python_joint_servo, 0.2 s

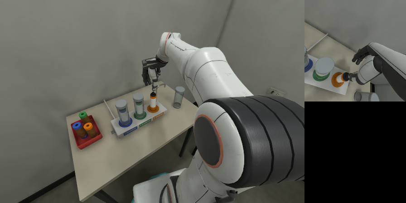R joints 10 -5 102 1 60 -46, 595 -23 212, -1 0 -100, 97 23 -1, 50, tips 21 31 177, 34 102 178, 9 102 178, -14 57 91, -30 56 84. Torso joints 315. Camera 22 133 609, 72 -21 -67, -28 -96 0
arm.servo_j([0.177, -0.093, 1.773, 0.025, 1.042, -0.807])
arm.gripper.move(0.050)
arm.move_thumb(0.021, 0.031, 0.177)
arm.move_index(0.034, 0.102, 0.178)
arm.move_middle(0.009, 0.102, 0.178)
arm.move_ring(-0.014, 0.057, 0.091)
arm.move_little(-0.030, 0.056, 0.084)
torso.move(0.315)

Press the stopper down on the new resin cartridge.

arm.servo_j([0.175, -0.088, 1.802, 0.050, 0.995, -0.806])
arm.move_index(0.034, 0.103, 0.178)
arm.move_ring(-0.014, 0.057, 0.094)
